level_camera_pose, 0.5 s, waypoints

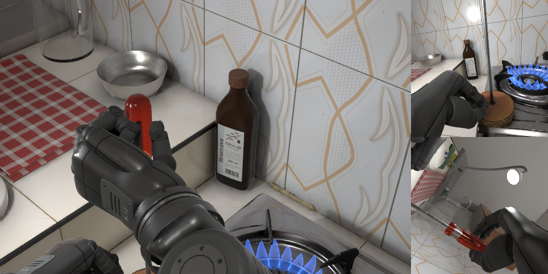R -66 345 460, 14 2 99, -99 -3 14, 17, tips 16 31 124, 24 63 125, 7 63 126, -10 43 56, -22 41 51. L -103 595 455, 63 76 14, -26 38 -89, 0, tips 14 -42 123, 22 -51 126, 4 -50 125, -13 -51 122, -28 -53 109. Base. Camera 626, 0 61 79, 100 0 0
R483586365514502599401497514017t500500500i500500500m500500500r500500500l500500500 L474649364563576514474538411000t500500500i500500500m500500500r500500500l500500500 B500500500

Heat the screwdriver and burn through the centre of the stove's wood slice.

R483588365514502599401497514002t502525491i497488495m499487495 L474650364563577513474537411000t500498499i499502500
